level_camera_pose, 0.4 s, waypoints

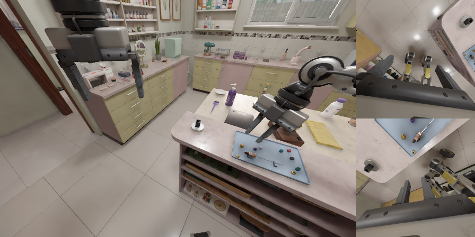R 249 286 265, -30 95 -3, 54 15 -83, 29. L -148 129 249, 0 100 0, 99 0 11, 110. Base. Camera 1194, 0 64 77, 100 0 0
R562572316470595497554515417029 L463532312500600500599500511110 B500500500

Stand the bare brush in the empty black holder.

R571583318460592505513512402028
